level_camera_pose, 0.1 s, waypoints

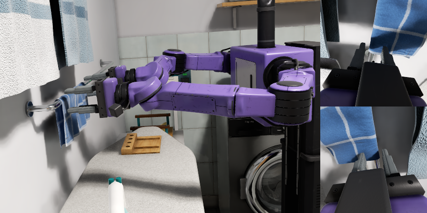R -238 195 1167, -99 9 7, -9 -100 0, 40. L -245 194 945, -100 3 6, 3 100 0, 40. Base. Camera 612, -2 23 97, 100 7 0
R441549542401509507491400500040 L439548486400503506503600500040 B500500500

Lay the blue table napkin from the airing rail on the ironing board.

R436550542401509507491400500040 L435548487400506506506600500040
